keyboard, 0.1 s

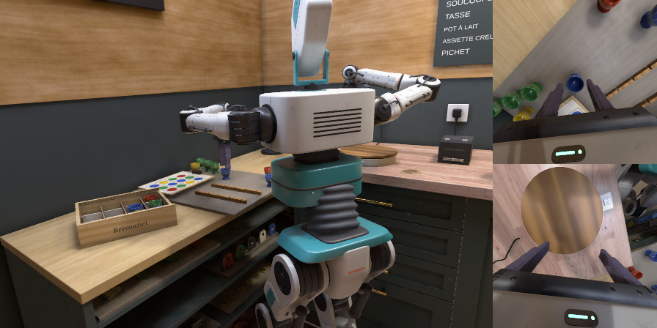R 449 244 1442, 0 100 0, -92 0 -39, 128. L -117 374 1465, 0 100 0, 41 0 -91, 60. Base. Camera 457, -1 25 97, 100 5 0

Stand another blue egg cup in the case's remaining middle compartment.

L> f5
